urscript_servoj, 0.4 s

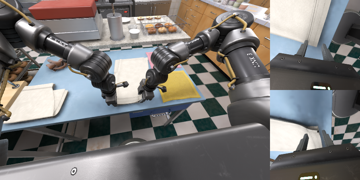R joints 101 23 -108 131 -59 -12 104, 406 -89 889, 10 27 -96, -99 0 -11, 47. L joints 112 6 -119 126 -56 -3 -64, 404 69 889, 10 -5 -99, -99 -2 -10, 47. Torso joints 689. Base. Head -9 54. Camera 122 -11 1375, 58 -9 -81, -15 -99 0
servoj([1.7631, 0.4086, -1.8925, 2.2922, -1.0340, -0.2010, 1.8111]) # right
rq_move(146) # right
servoj([1.9509, 0.0992, -2.0768, 2.1951, -0.9823, -0.0553, -1.1117]) # left
rq_move(147) # left
set_torso([0.689])
set_base([0.000, 0.000, 0.0000])
set_head([-0.1487, 0.9481])

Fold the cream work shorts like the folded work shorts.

servoj([1.7597, 0.4057, -1.8956, 2.2932, -1.0269, -0.2070, 1.8140]) # right
servoj([1.9462, 0.1004, -2.0777, 2.1930, -0.9831, -0.0592, -1.1380]) # left
set_torso([0.690])
set_head([-0.1467, 0.9481])
